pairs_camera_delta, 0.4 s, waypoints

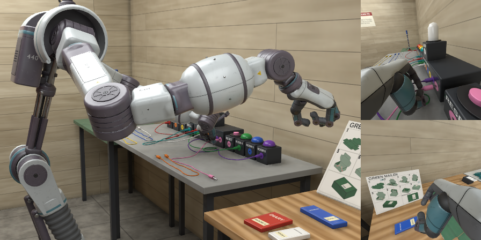R 389 20 1324, 11 79 61, 97 4 -22, 10, tips 24 37 133, 26 80 135, 9 54 92. L 157 115 2332, 31 78 55, 51 35 -78, 0, tips 24 -45 134, 28 -66 136, 9 -54 92. Base. Camera 553, -1 -98 -17

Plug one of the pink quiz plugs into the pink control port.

R: position x=+0 y=+0 z=+0 grip=-1 thumb thumb_x=+0 thumb_y=+0 thumb_z=+0 index index_x=-1 index_y=+0 index_z=+0 middle middle_x=+0 middle_y=+0 middle_z=+0 | L: position x=+13 y=-1 z=+7 thumb thumb_x=+0 thumb_y=-5 thumb_z=-2 index index_x=+1 index_y=+5 index_z=-3 middle middle_x=+0 middle_y=+0 middle_z=-2 | base forward=+0 left=+0 turn_left=+0.0
